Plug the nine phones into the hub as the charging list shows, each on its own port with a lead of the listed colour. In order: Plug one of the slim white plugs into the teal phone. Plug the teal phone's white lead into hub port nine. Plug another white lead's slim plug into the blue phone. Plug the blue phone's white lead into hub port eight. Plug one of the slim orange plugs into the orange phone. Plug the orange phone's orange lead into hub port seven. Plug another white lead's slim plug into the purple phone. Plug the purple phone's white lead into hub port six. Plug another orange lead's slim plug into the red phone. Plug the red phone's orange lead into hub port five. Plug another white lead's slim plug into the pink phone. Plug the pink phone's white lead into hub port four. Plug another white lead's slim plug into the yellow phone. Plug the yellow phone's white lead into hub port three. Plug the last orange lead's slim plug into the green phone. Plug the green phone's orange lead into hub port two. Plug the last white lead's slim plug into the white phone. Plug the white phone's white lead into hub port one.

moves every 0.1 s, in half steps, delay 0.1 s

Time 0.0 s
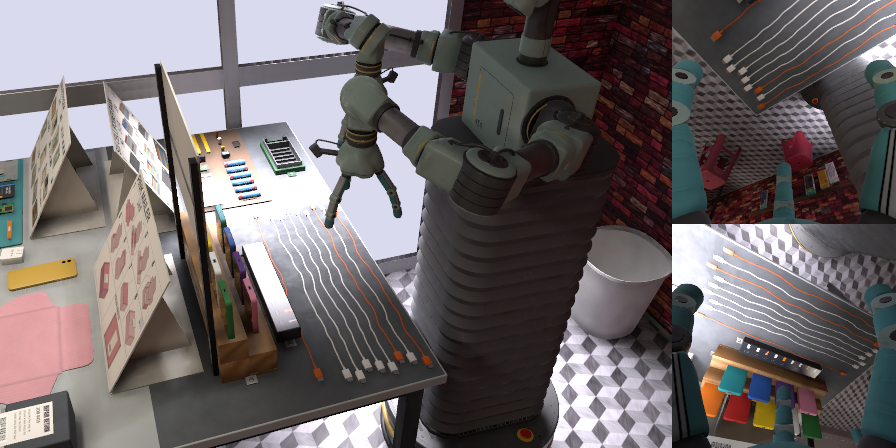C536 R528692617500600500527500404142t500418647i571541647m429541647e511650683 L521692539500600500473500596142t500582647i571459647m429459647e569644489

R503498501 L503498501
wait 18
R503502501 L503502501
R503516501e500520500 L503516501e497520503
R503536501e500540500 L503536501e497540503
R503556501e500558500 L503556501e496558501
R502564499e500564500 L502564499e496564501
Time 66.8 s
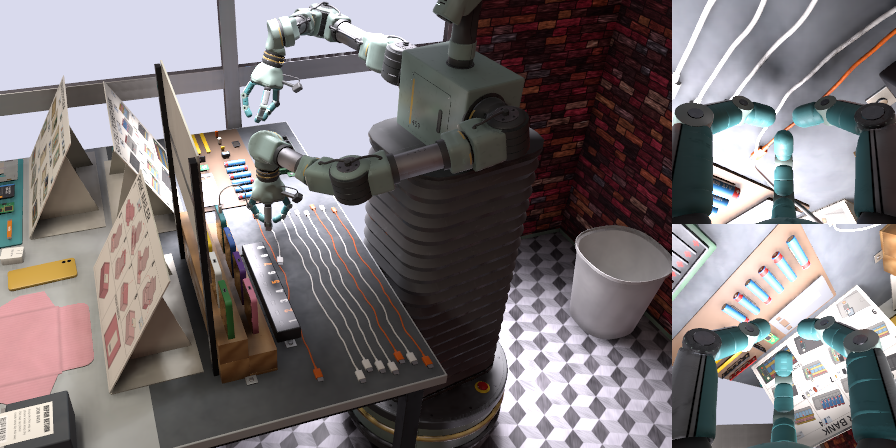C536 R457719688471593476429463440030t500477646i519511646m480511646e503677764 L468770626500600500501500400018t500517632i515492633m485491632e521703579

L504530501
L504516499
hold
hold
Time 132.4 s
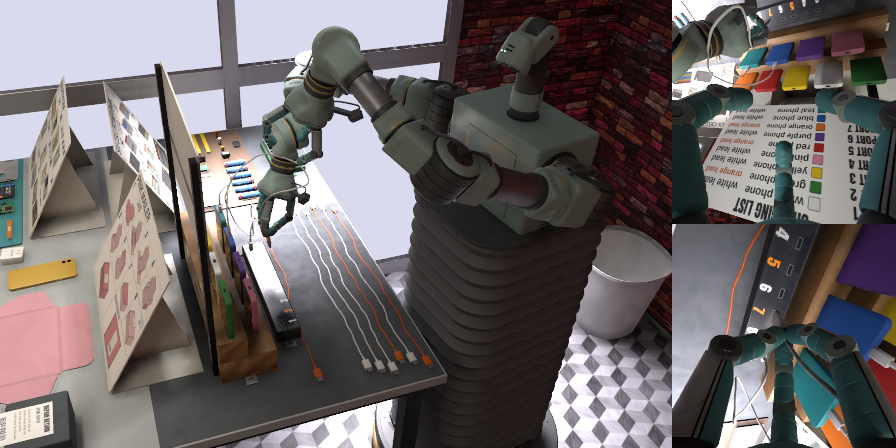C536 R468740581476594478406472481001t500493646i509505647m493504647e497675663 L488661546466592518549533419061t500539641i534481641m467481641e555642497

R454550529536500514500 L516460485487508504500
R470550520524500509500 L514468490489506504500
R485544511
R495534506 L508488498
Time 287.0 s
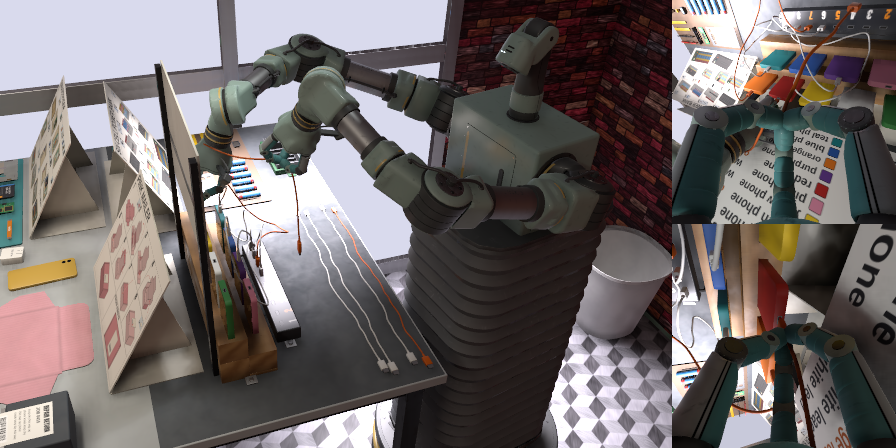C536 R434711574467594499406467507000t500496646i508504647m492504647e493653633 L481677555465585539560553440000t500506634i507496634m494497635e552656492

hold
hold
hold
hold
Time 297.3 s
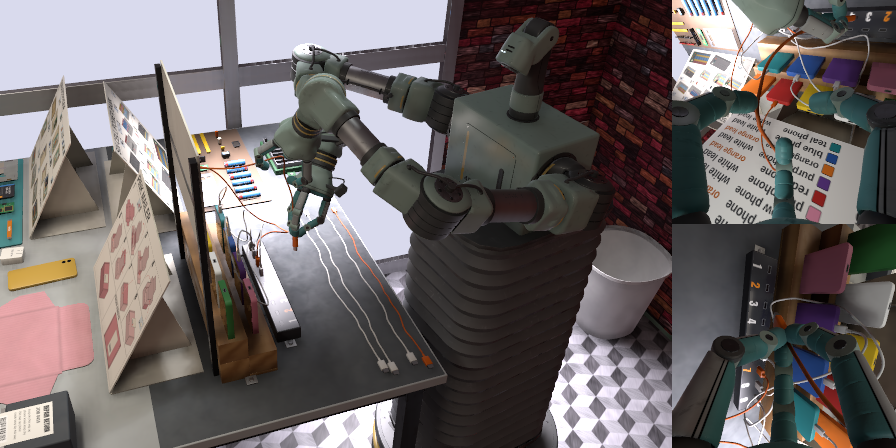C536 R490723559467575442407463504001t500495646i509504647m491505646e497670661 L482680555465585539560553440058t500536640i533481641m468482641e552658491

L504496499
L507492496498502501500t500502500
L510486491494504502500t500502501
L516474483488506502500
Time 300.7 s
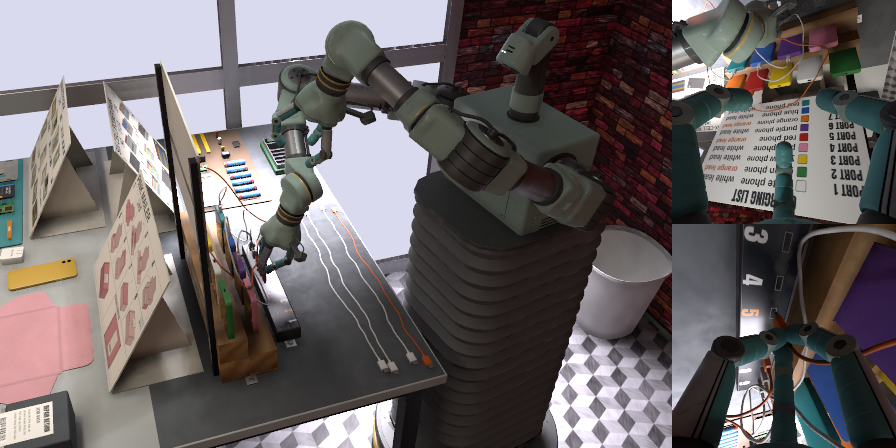C536 R471753562465594498406465500001t500495646i509504647m491505646e489670627 L492659537465593513544529415062t500539641i534481641m466481641e564633490

R502508499
R502508499
hold
hold
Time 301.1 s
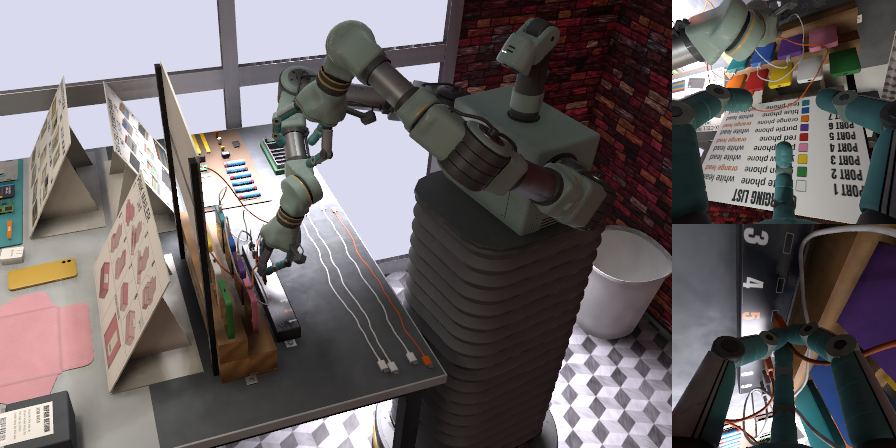C536 R471754562465593498407465501000t500495645i509504647m491505646e489670627 L493659537465593513544529415062t500539641i534481641m466481641e564633490

hold
hold
R505510503
R507516502
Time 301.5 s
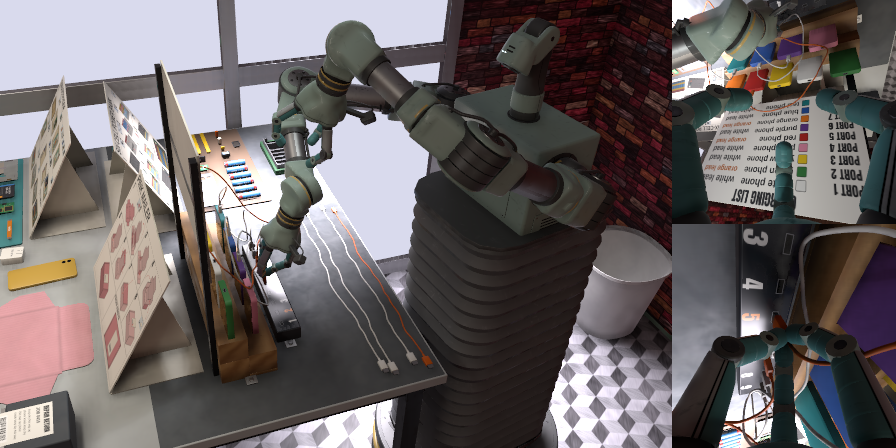C536 R471754561464593498407464501000t500495645i509505647m491505646e489670627 L492659537465593513544529415062t500539641i534481641m466481641e564633490

R508522504
R509524503
R509526503
R510528505 L502498499
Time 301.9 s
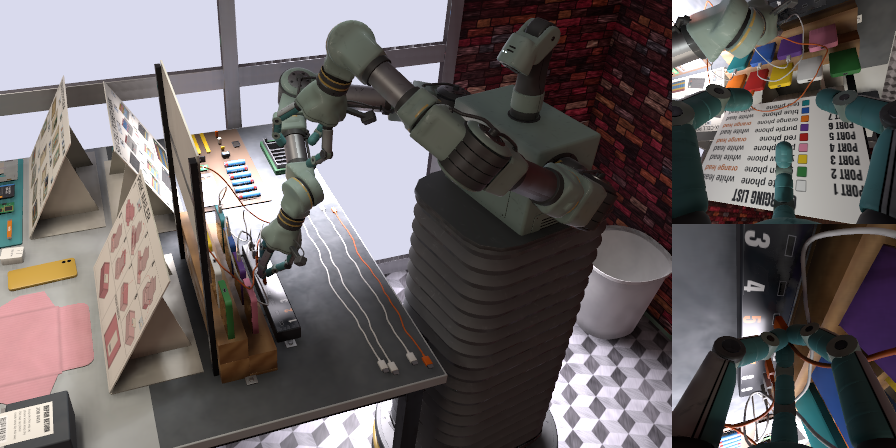C536 R471756562464593498407464501001t500496645i509506647m491506646e489672627 L493659537465593513544529415062t500539641i534481641m466481641e564633490

hold
R506520505
hold
hold
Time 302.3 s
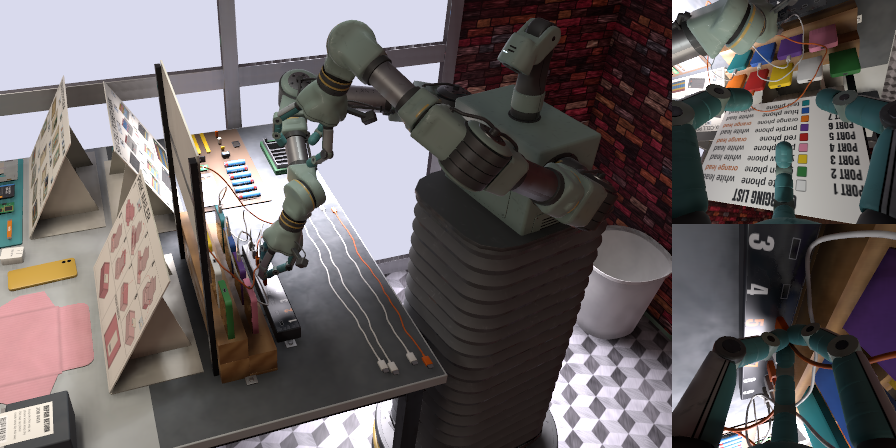C536 R472756561463593497407463501001t500497645i509506647m491507646e489672627 L493659537465593513544529415062t500539641i534481641m466481641e564633490

R506514505t500501499i491494495m508494496
R506508505t500493501i499499498m500498498
R506504505t500484502i508504500m492503500
R506500505t500481502i511505500m489505500e501494496
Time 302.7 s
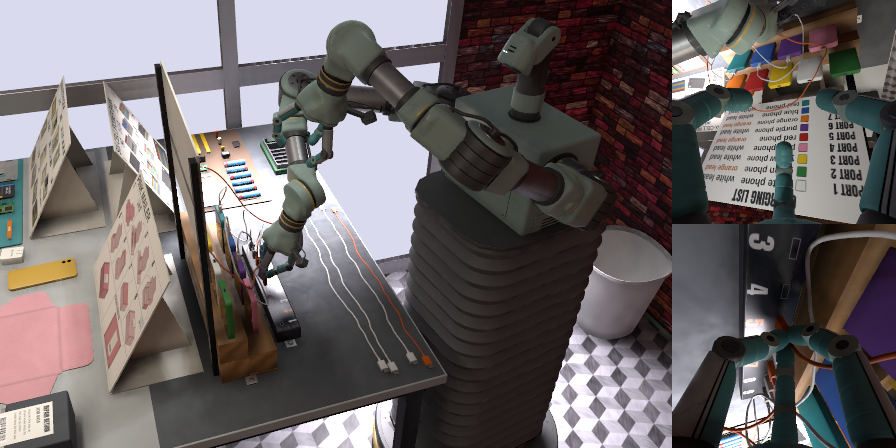C536 R472757561463593498407463501002t500496644i509506646m491507646e489672627 L493659537465593513544529415062t500539641i534481641m466481641e564633491

R506496505i512505501m488505501
R505490503i511505501m489504501
R511484501i504502500m491504501
R519478500i500500501m493503501
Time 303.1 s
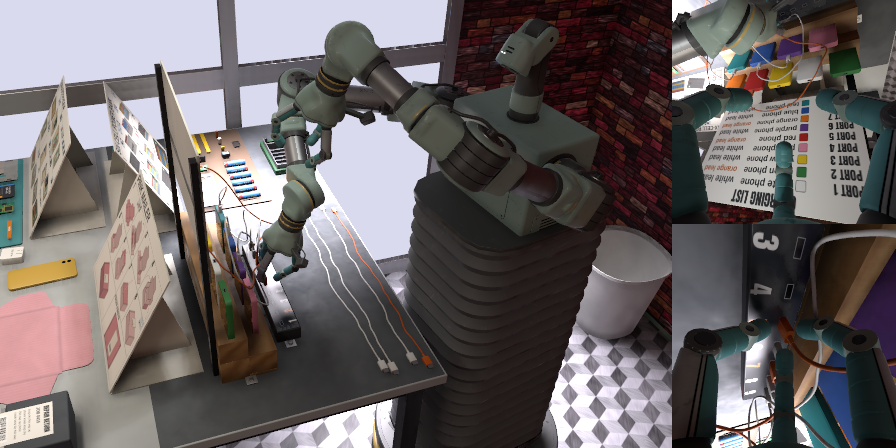C536 R472757562465594498406465500031t500477646i521512646m481511646e489670626 L492659537465593513544529415062t500539641i534481641m466481641e564633491

R534466500i498499500m495502501
R546454500t500494500i504502500m495503501
R554440506500496500500t500486500i512507500m491506500
R550428514501490497500t500480500i517510500m487508500
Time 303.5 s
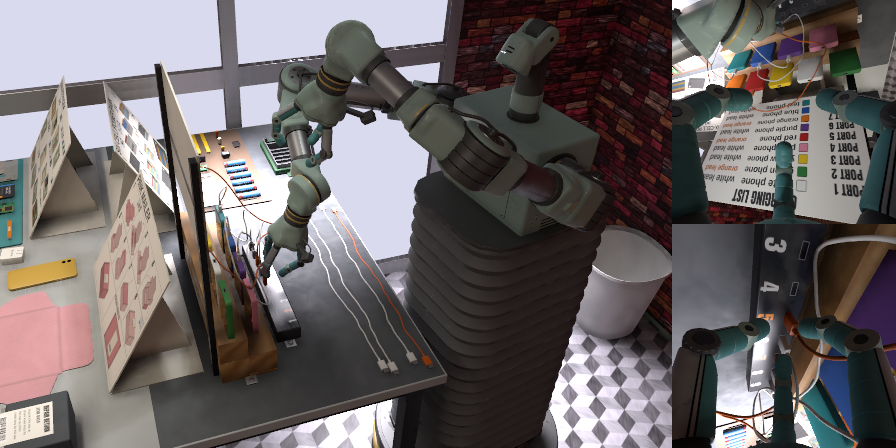C536 R476753562465594498406465501036t500476646i521512646m475514647e489667626 L492659538465593513544529415062t500539641i534481641m466481641e564633491

R535422527503480497500t500485500
R519418536503474495500
R507420544503468495500
R501420550503466495500
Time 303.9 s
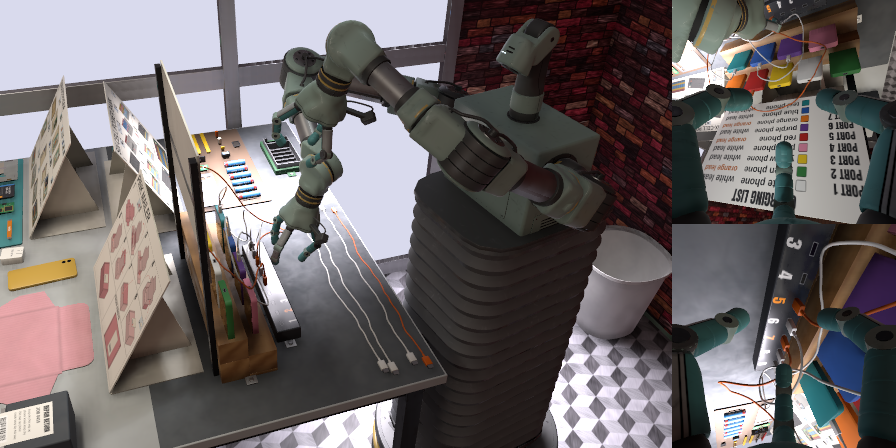C536 R482740566466594495406466490071t500456647i537521647m463521647e492657635 L492659537465593513544529415062t500539641i534481641m466481641e564633491

R498420555503464495500
R497418557503462497500
R496418562503462497500
R495418564505460494500
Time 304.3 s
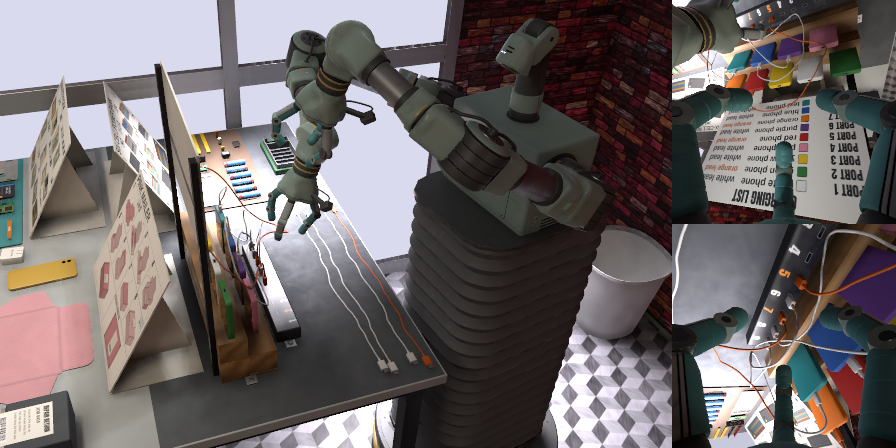C536 R482729574470595491409468474072t500456647i538522647m462522647e495654647 L492659538465593513544529415062t500539641i534481641m466481641e564633491

R493416565505460494500
R492414563505460494500
R494408554505460494500
R495406544505460494500
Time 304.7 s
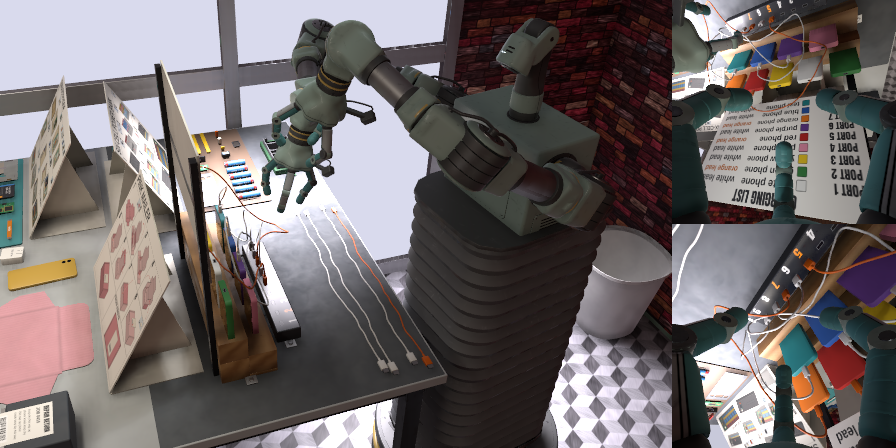C536 R480715585476596486417472452072t500456647i538522647m462522647e502652664 L492659538465593513544529415062t500539641i534481641m466481641e564633490

R497408530503464495500
R498416521503468497500
R500434513501476497500
R500454508501482497500
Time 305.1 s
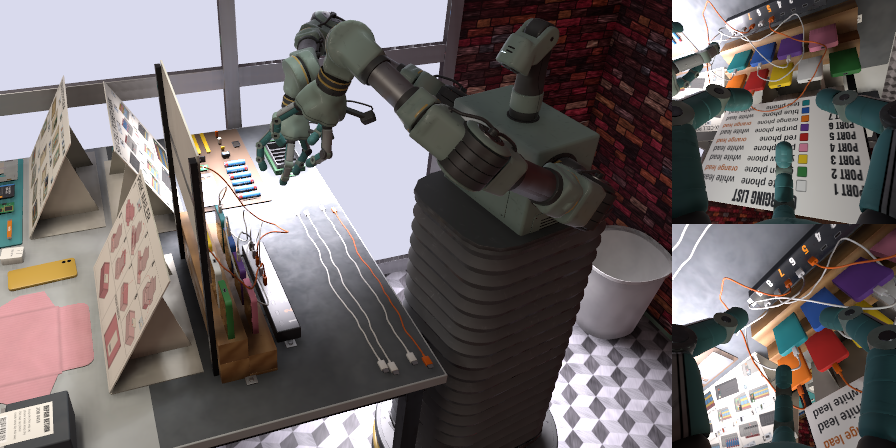C536 R479702590481597483426474437072t500456647i538522647m462522647e505650668 L492659538465593513544529415062t500539641i534481641m466481641e564633490

R501472504
hold
hold
hold
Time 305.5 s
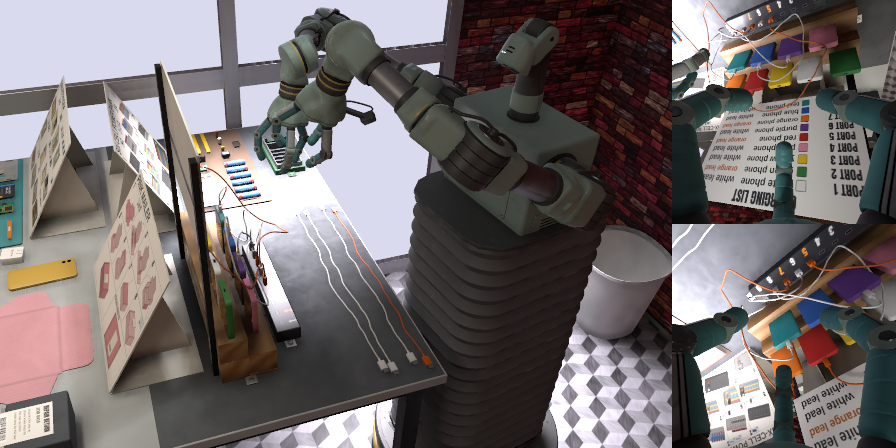C536 R479697591483597482431476432072t500456647i538522647m462522647e506648669 L492659537465593513544529415062t500539641i534481641m466481641e564633490

hold
Rt500504500i496498500m504498500 L510502497498502501500t500498498i496502495m504502495
Rt500512500i490494500m511494500 L515508493497506499500t500490494i490506492m510506492
R503502495501502502500t500512500i490494500 L526520488495510497500t500488492i490506493m510506493
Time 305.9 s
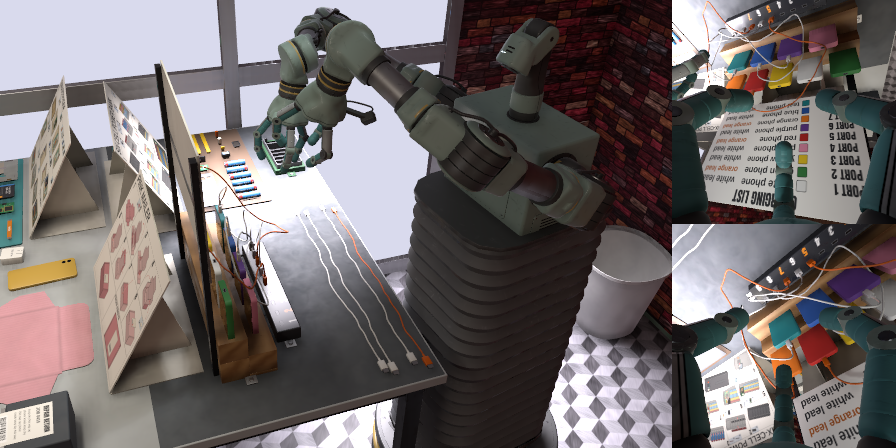C536 R479696591483597482431476432064t500460647i535520647m465520647e506648669 L493659537465593513543528414053t500536639i529483637m470483637e564633490

R502508487501506502500t500512500i489494500m511494500 L536532482494516494500i491505496m509505496e501522470
R504522472499512504500t500502500i498499500m502499500 L549546476491522492500i492505498m508505498
R503532455498520507500t500505499i494497498m506497498 L560556471489528491500t500498499i495503499m505503499
R503548441496526508500t500503500i497498500m503498500 L567562467488530489500t500497500i495503500m505503500
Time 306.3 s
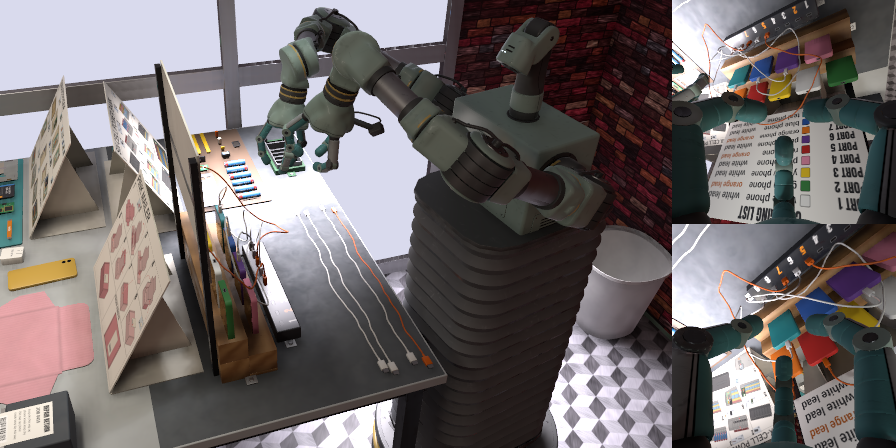C536 R479699588480597483428474436045t500470646i526515646m474515646e505648666 L499666534469594512535523409032t500527633i519489632m481489632e566637483

R503556428495532510500t500505500i496498500m504498500 L571564466488532489500t500495500i496502500m504502500
R503564422495536510500i497498501 L571566466488532487500t500495500i496502500m504502500
R504566417493538513500t500503499i497498499m503498499 L571566466486532488500t500496500
R504568417493538513500t500501500i499499500m501499500 L570566468486532488500t500496500
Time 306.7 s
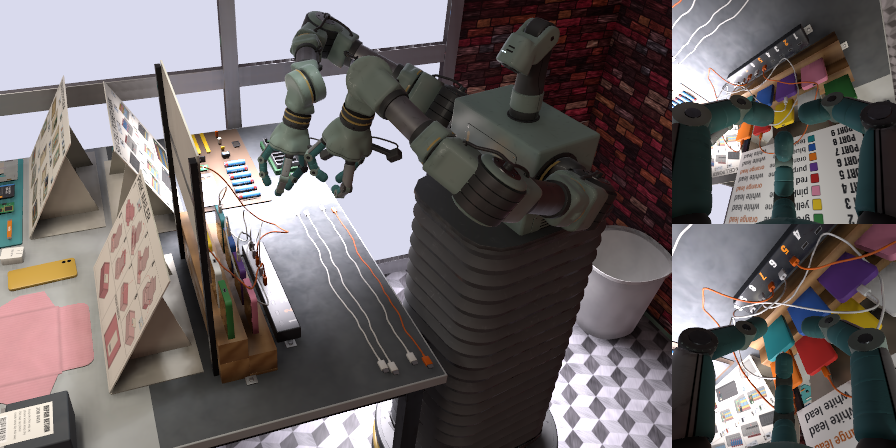C536 R478708578474595485420470448036t500475646i523513646m478513646e501647658 L509675529476597511522516404023t500522633i516491632m484491632e569640477

R504568417493538513500t500503499i497498499m504498499 L570564468486532490500t500496500
R504568417493538511500t500499501i501501501m499501501 L565560472488528489500t500499499i497502499m503502499
R504566417493538511500i500500501m499500501 L555550475491524490500t500498500i500500501m500500501
R499564423493534511500t500499501 L542536481493518492500i501500500m500500501
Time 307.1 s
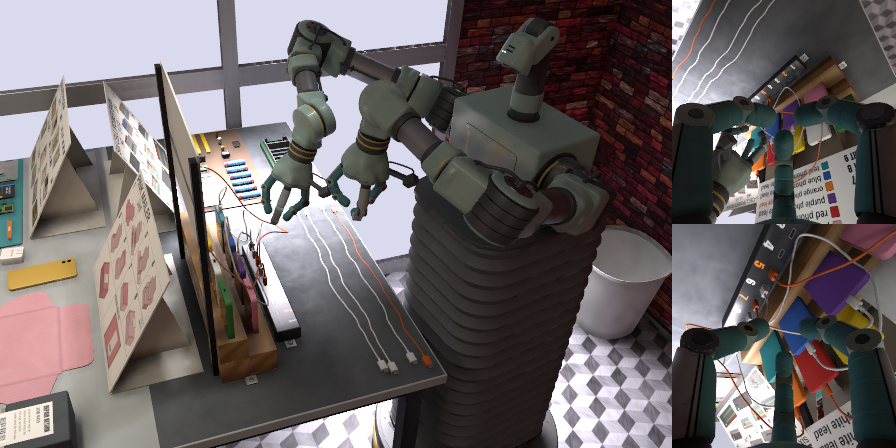C536 R478719565465593489413463467033t500476646i521512646m479512646e496647642 L519686524483598507506508400017t500518632i514492632m486492632e573644470

R496560434495532510500 L529524487494512495500
R491554450496522508500 L519514494497508497500m499500500
R485550465497514505500
R478546477 L504500501
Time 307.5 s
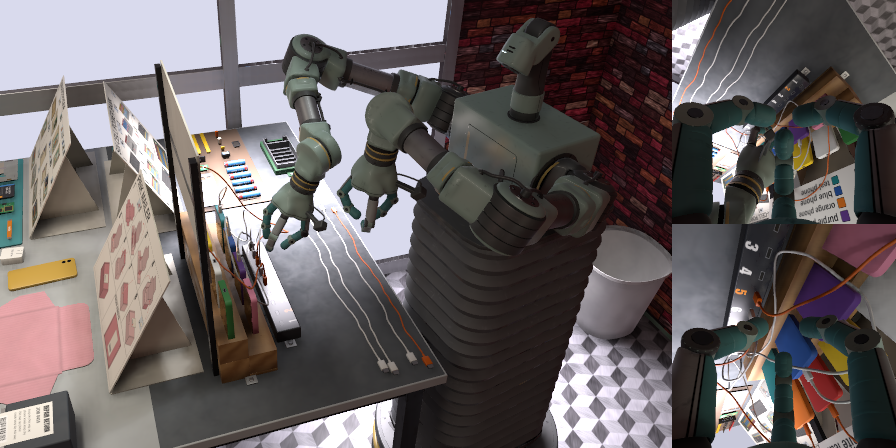C536 R476730554459591493411458483034t500475647i521512647m478512647e493651624 L524690522487599505499505400018t500517633i515492632m485492633e575646466

R474546485
R470546490
R468546491
R469546493
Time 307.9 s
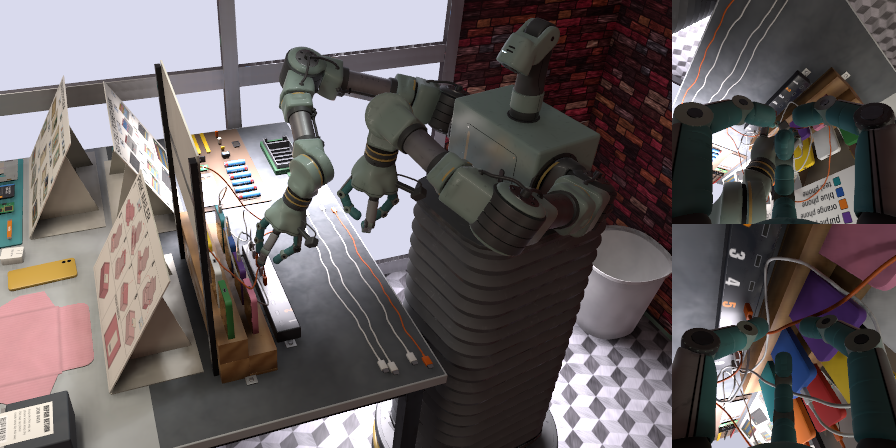C536 R471738552458591493411458484034t500475647i521512647m478512647e491658621 L523690522487599505499505400018t500517633i515492632m485492633e575646466

R469544493
R473538494
R480530496
R489518497
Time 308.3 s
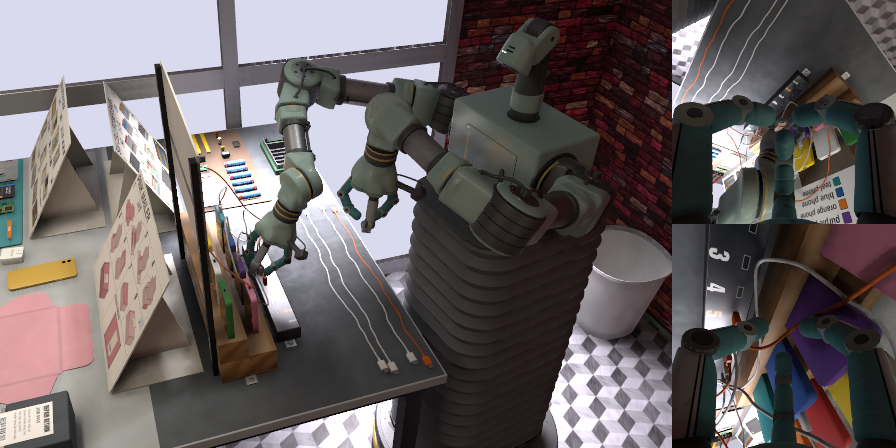C536 R467744550458591493411458484034t500475647i521512647m478512647e490663620 L523690522487599505499505400018t500517633i515492632m485492633e575646466

hold
hold
Rt500505500i495498500m504498500
Rt500506500i495497500m505498500
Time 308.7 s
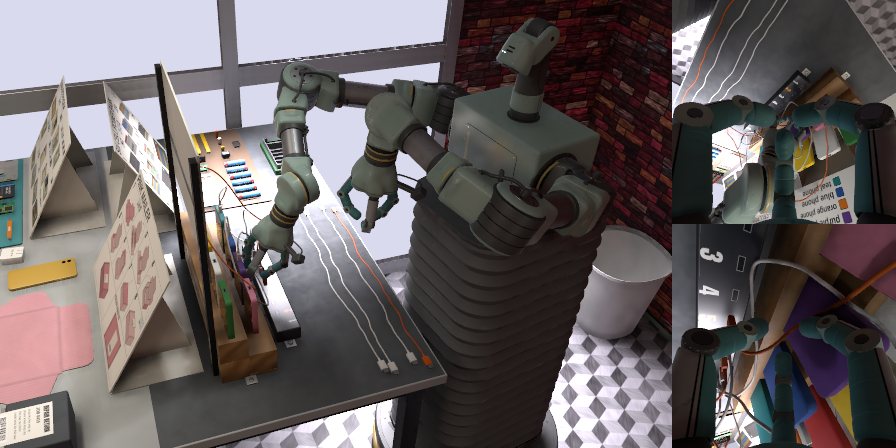C536 R466746550458591493411458484032t500476647i521512647m479512647e490665619 L523690522487599505499505400018t500517633i515492632m485492633e575646466

Rt500506500i495497500m505497500
Rt500506500i495497500m505497500
Rt500506500i495497500m505497500
Rt500506500i494497500m505497500
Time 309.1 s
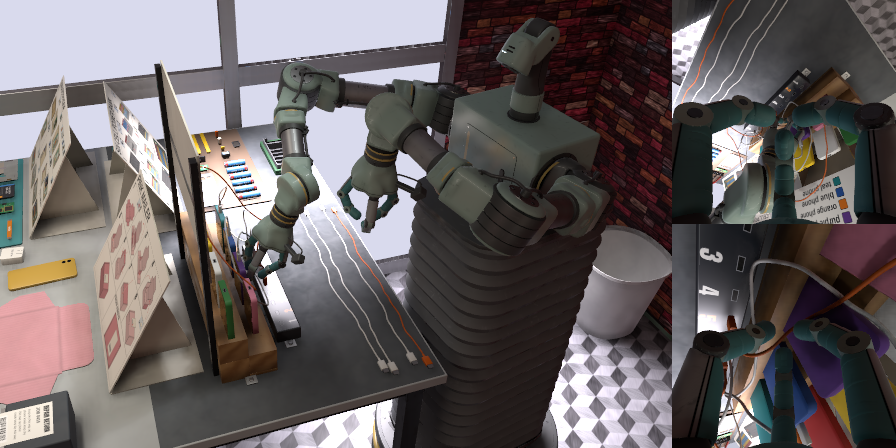C536 R466746550458591493411458484020t500483647i516509647m484509647e490665619 L523690522487599505499505400018t500517633i515492632m485492633e575646466

Rt500506499i494497499m505497499
Rt500506499i494497499m505497499
Rt500505500i494497500m505497500
Rt500504500i495497500m504498500
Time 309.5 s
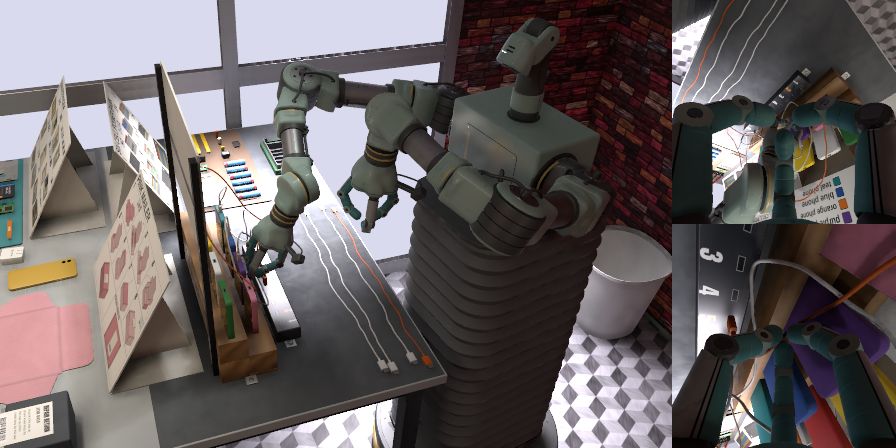C536 R466746550458591493411458484004t500492646i509505647m490505647e490665619 L523690522487599505499505400018t500517633i515492632m485492633e575646466

Rt500504500i495497499m504498500
Rt500505500i494496499m505497500
Rt500505500i494496499m506497499
Rt500506499i494496499m507496499
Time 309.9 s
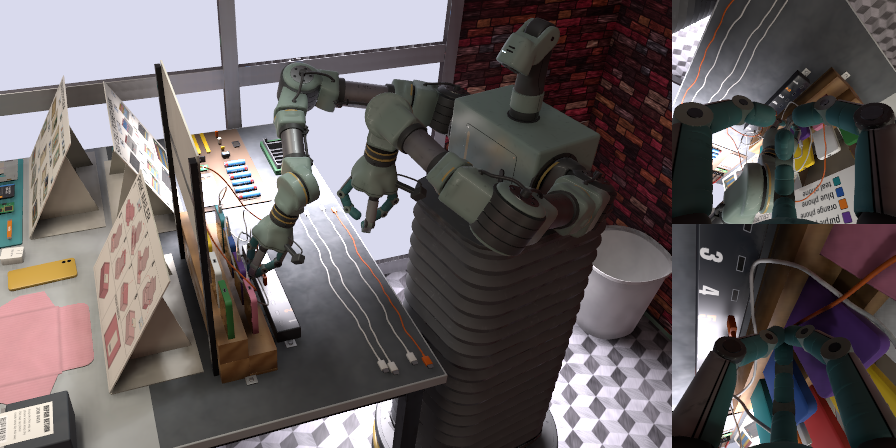C536 R466746550458591493411458484000t500494648i506504648m492504648e490665619 L523690522487599505499505400018t500517633i515492632m485492633e575646466

Rt500505498i496497498
Rt500508496i491494495m509495495
Rt500512494i486491491m514492491
Rt500512494i485491491m514492491
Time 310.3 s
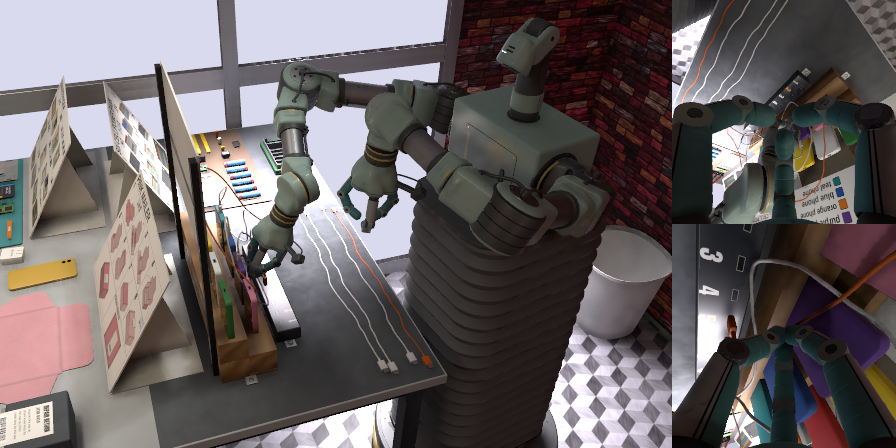C536 R466746550458591493411458484000t500494648i505504649m494504649e490665619 L523690522487599505499505400018t500517633i515492632m485492633e575646466

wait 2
R504494501499496503500t500510495i488491492m512493492
R507490502497490503500t500503497i495496495m505497495
R514482504496478508500t500495498i503500497m498501497
R519476509495466510500t500493499i506502498m495503499
R526470511493454513500t500493499m495503499
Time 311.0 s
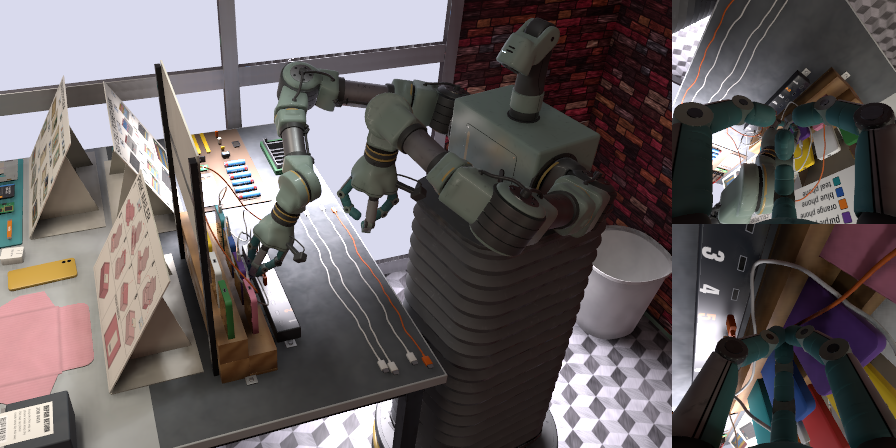C536 R467744550457589489413455479001t500492647i507504647m492504647e490664623 L523690522487599505499505400018t500517633i515492632m485492633e575646466

R529466514490444516500t500497500i503502500m497502500
R529466520489438518500t500491500i508505500m492505500
R529470527489436518500t500487500i512507500m488507500
R527476532491440518500
